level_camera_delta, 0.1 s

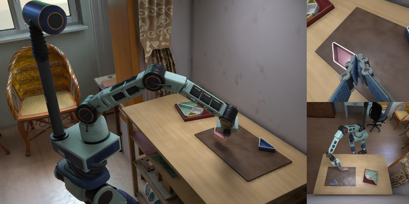R 330 902 1315, 15 77 62, 97 -1 -23, 2. Base. Camera 1009, -2 47 88, 100 5 0

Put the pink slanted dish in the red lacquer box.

R495496552500504501498 B500500500
